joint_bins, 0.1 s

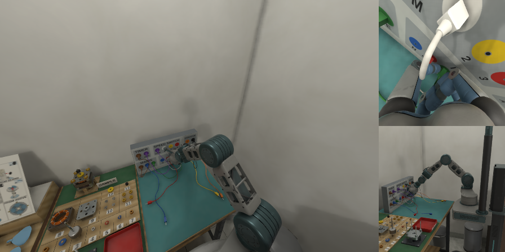R joints 72 -88 40 97 10 -2 100, 700 -55 80, 71 2 -71, 3 -100 0, 15, tips 0 -17 157, -23 0 94, 0 17 157, 17 0 122. Torso joints 586. Base. Camera 23 126 760, 78 -35 -51, -41 -91 0

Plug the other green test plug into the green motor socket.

127 129 129 127 128 128 128 48 128 126 129 128 128 128 128 129 128 128 128 128 128 128 128 128
